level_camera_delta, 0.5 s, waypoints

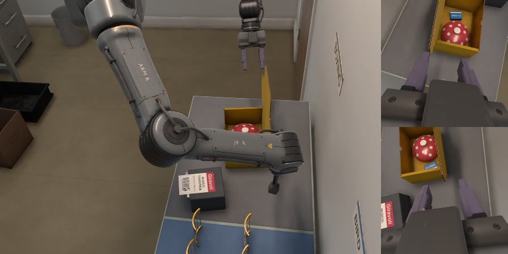R 163 940 793, 3 69 72, 100 0 -4, 49. L 146 936 1199, 0 71 -71, -100 0 0, 51. Base. Camera 1142, -6 72 70, 100 9 0

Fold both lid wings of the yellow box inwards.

R499500500500500500500 L532504509500501500500 B500500500
